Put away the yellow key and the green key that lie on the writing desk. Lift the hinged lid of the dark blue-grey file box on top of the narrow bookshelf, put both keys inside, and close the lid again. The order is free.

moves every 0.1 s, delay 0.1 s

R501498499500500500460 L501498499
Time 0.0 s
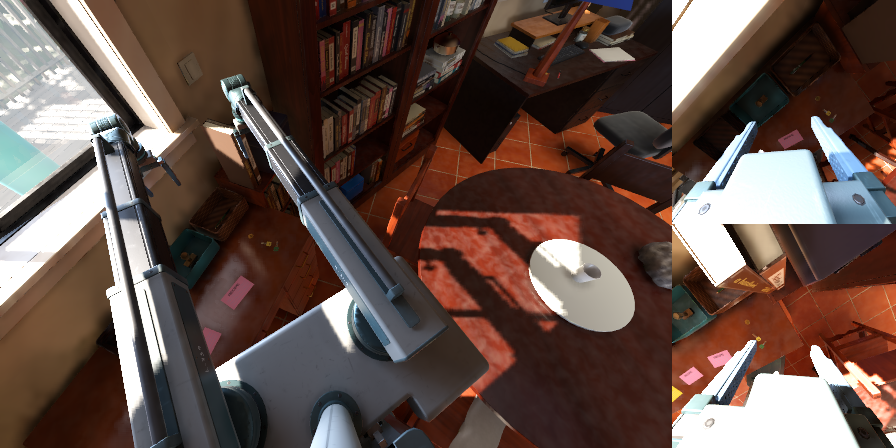C559 R423673432500600500585500553080e437610411 L353673387500600500585500553080e365610365

R505497510507500499460 L497498494503499502500
R511495526517500497460 L492497487506498505500
R518488541526498494500 L487496478510497508500
R524478552534497492460 L483493472514496511500
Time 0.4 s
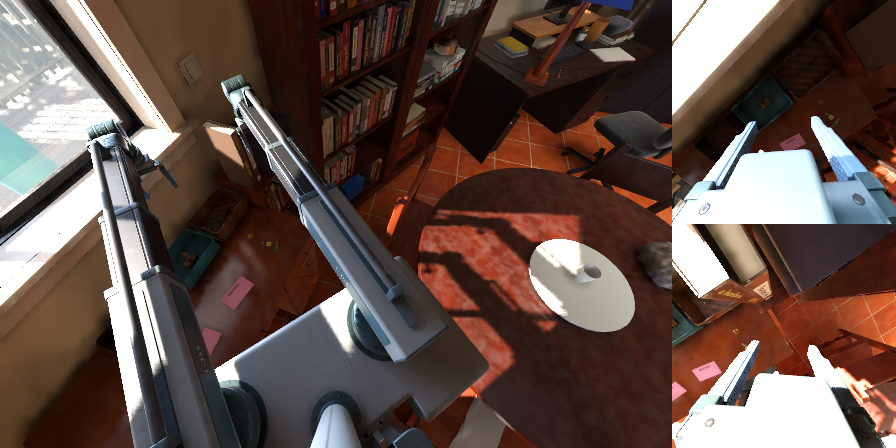C559 R426672439503599516584489553065e438610409 L350673384495600506584501555080e366610360

R527466557537495490460 L480489468516495512500
R527455555538494489470 L480486467516495513500
R522446552538491490500 L480483465516495514500
R516440547536488490500 L481480465516495514500
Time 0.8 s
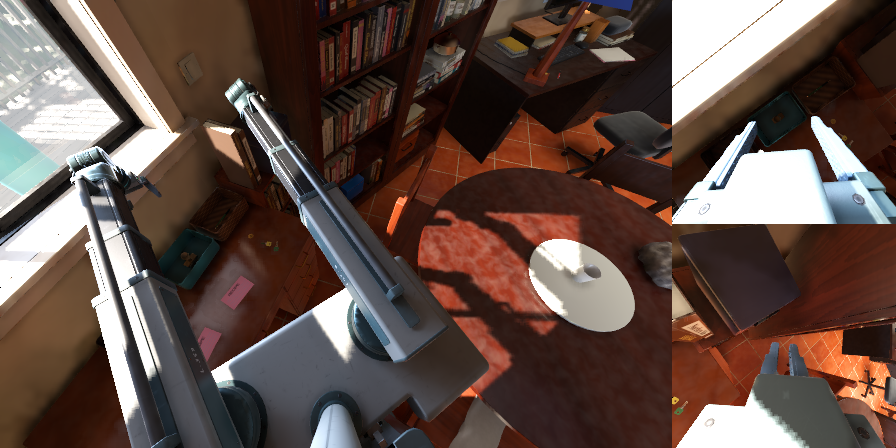C559 R436658463512576564576452543013e442610403 L342669371476593527579502561080e370610336

R508436542535485492500 L481476463516494514500
R501433537534482495500 L480472460516493514500
R495435530532478499500 L481469458517493515500
R491438525529475502500 L482465456517493516500
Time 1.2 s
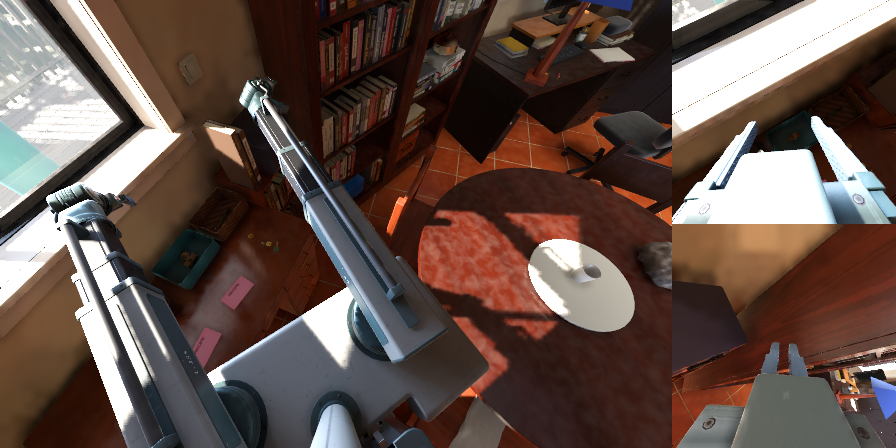C559 R438633481498536593562428529013e451610401 L333659355456578545573503568080e377610311

R491440520527473505500 L483461454517493516500
R494441514525472507500 L485459453516492516500
R499444508524471506500 L488462457514493514500
R504450503523470503500 L492469465511494512500
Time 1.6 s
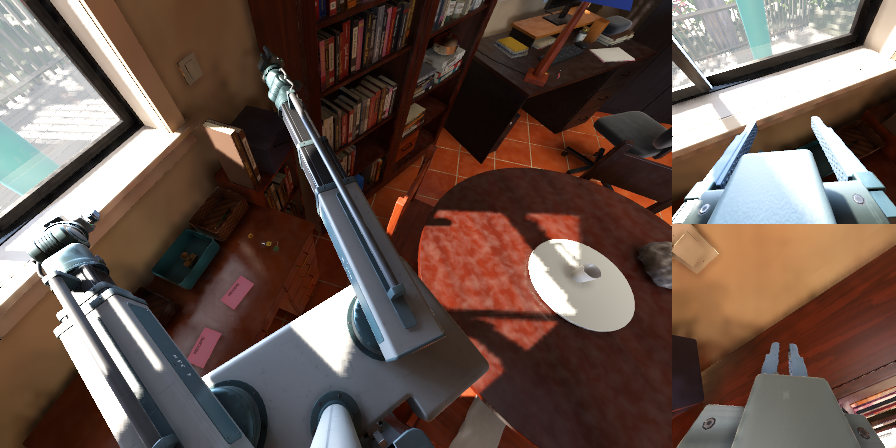C559 R434610489460498592558422524013e467610407 L326644336435553555565501576080e384610287

R506464498521470497500 L495479478507496508500
R505482493518470491500
R506502489514470486500 L500497498
R509520487509471481500
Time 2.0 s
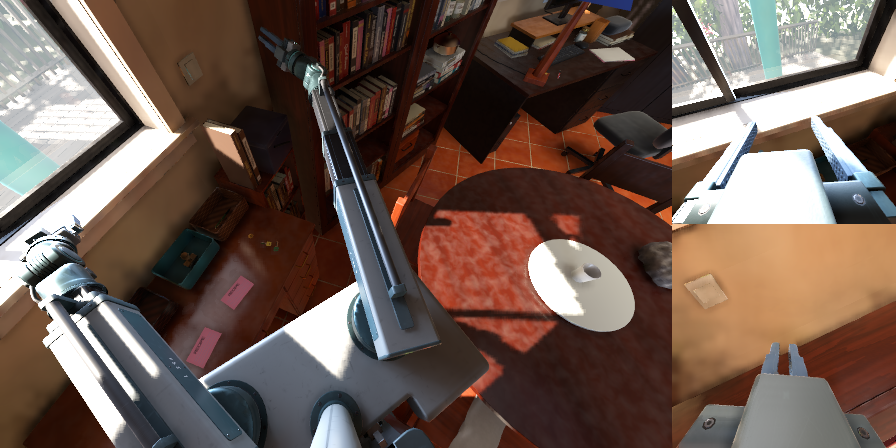C559 R436599488424481562541412523013e487610422 L324637328429542556562500579080e388610277

R511528487505476482500
R512527489501482485500
R509519492500489490500
R505508496500495496500
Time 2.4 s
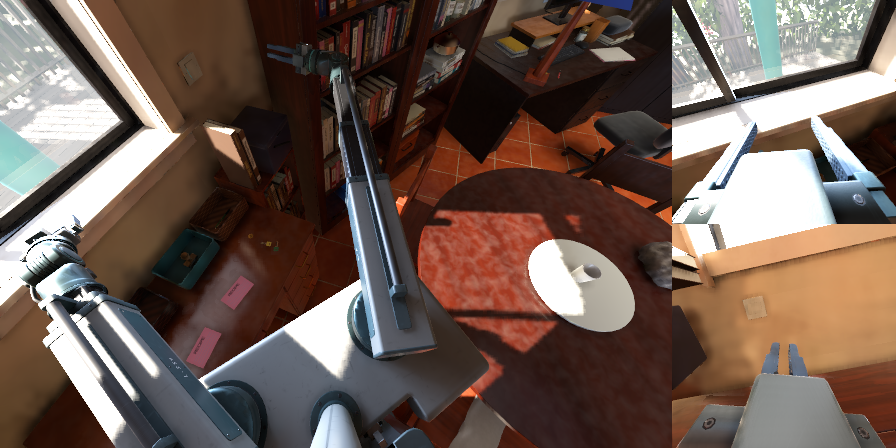C559 R440610484406499535511404526013e502610436 L324637328428542556561500579080e388610277

hold
R500498499500500500500
hold
R500498499
hold
L500498498
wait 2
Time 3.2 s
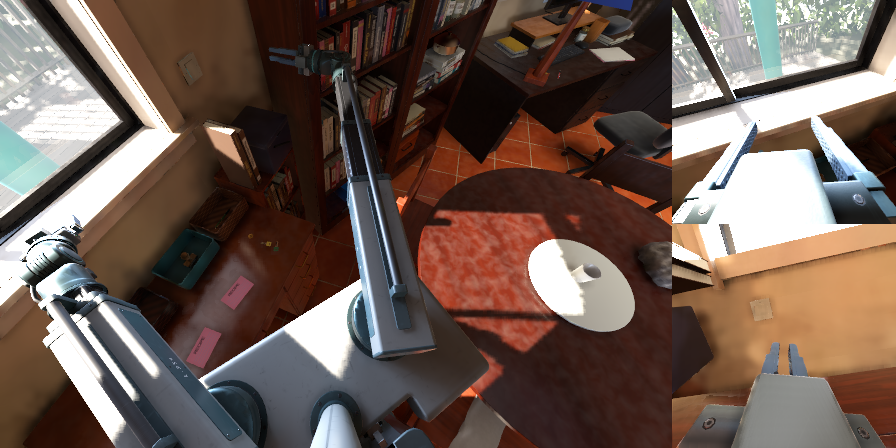C559 R441611483405501532508404526013e504610438 L324637328428542556561500579080e388610277

L501499498
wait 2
R500500499 L500500499
R500503499 L500503499
R500506499e500508501 L500507499e500508500
